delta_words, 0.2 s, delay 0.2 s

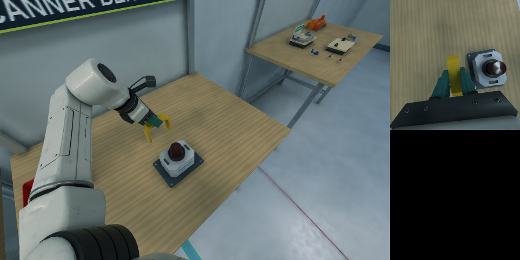R -139 389 361, 35 88 31, 66 0 -76, 27. Base. Head -26 51. Camera 1394, 0 78 63, 100 0 0

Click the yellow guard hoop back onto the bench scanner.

R right 50 up 21 near 59 tipaway 0 close 27 B500500500 E500500
